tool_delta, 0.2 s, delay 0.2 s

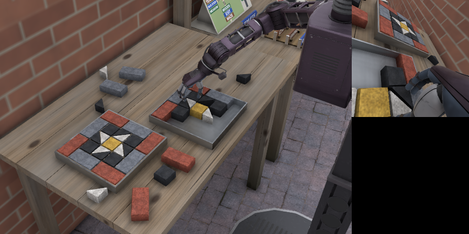R 57 938 1207, -3 100 2, -97 -2 -24, 44, tips 12 9 105, 20 66 105, 5 67 105, -8 34 49, -18 34 45. Base. Camera 1002, 0 65 76, 100 0 0

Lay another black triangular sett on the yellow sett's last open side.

R499500467500500500501t500501500i500502500m500501500r500500505l500498504 B500500500
